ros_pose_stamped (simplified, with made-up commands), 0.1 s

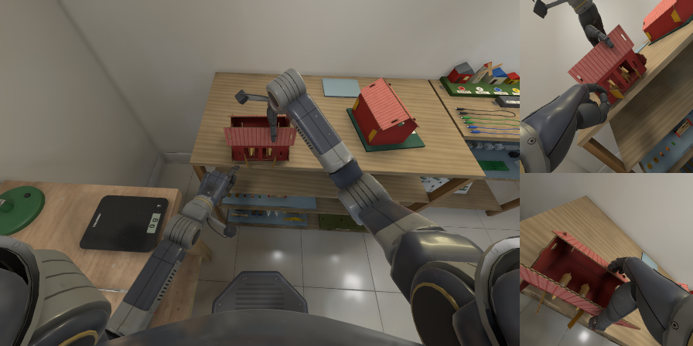R 597 -43 1011, -5 0 -100, 100 -1 -5, 96, tips 15 -12 122, 21 109 121, 4 110 123, -12 114 117, -28 105 102. L 434 106 904, 52 -13 -84, -79 31 -53, 0, tips 32 -78 95, 28 -110 121, 5 -40 64, -10 -38 59, -22 -37 54. Base. Head 0 58. Camera 101 1 1509, 53 0 -85, 0 -100 0
right_pose: {position: {x: 0.5970, y: -0.0428, z: 1.0108}, orientation: {x: -0.711, y: -0.703, z: 0.018, w: 0.016}}
right_gripper: {position: 0.0960}
right_thumb: {thumb_x: 0.0151, thumb_y: -0.0116, thumb_z: 0.1216}
right_index: {index_x: 0.0208, index_y: 0.1094, index_z: 0.1215}
right_middle: {middle_x: 0.0039, middle_y: 0.1097, middle_z: 0.1227}
right_ring: {ring_x: -0.0124, ring_y: 0.1136, ring_z: 0.1172}
right_little: {little_x: -0.0277, little_y: 0.1053, little_z: 0.1016}
left_pose: {position: {x: 0.4343, y: 0.1059, z: 0.9040}, orientation: {x: -0.548, y: 0.789, z: -0.211, w: 0.184}}
left_gripper: {position: 0.0000}
left_thumb: {thumb_x: 0.0325, thumb_y: -0.0783, thumb_z: 0.0948}
left_index: {index_x: 0.0282, index_y: -0.1097, index_z: 0.1209}
left_middle: {middle_x: 0.0050, middle_y: -0.0397, middle_z: 0.0645}
left_ring: {ring_x: -0.0100, ring_y: -0.0375, ring_z: 0.0586}
left_little: {little_x: -0.0220, little_y: -0.0374, little_z: 0.0542}
base: {forward: 0.0000, left: 0.0000, turn_left: 0.000}
head: {pan: 0.001, tilt: 1.012}

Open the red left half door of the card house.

right_pose: {position: {x: 0.5997, y: -0.0426, z: 1.0102}, orientation: {x: -0.710, y: -0.703, z: 0.029, w: 0.024}}
right_thumb: {thumb_x: 0.0161, thumb_y: -0.0106, thumb_z: 0.1226}
right_index: {index_x: 0.0208, index_y: 0.1091, index_z: 0.1216}
right_middle: {middle_x: 0.0038, middle_y: 0.1096, middle_z: 0.1228}
right_ring: {ring_x: -0.0125, ring_y: 0.1136, ring_z: 0.1172}
right_little: {little_x: -0.0277, little_y: 0.1044, little_z: 0.1026}
left_pose: {position: {x: 0.4345, y: 0.1057, z: 0.9042}, orientation: {x: -0.548, y: 0.789, z: -0.211, w: 0.183}}
left_thumb: {thumb_x: 0.0324, thumb_y: -0.0783, thumb_z: 0.0948}
left_index: {index_x: 0.0280, index_y: -0.1104, index_z: 0.1209}
left_middle: {middle_x: 0.0050, middle_y: -0.0397, middle_z: 0.0644}
left_ring: {ring_x: -0.0100, ring_y: -0.0375, ring_z: 0.0582}
left_little: {little_x: -0.0218, little_y: -0.0374, little_z: 0.0542}
head: {pan: 0.002, tilt: 1.011}
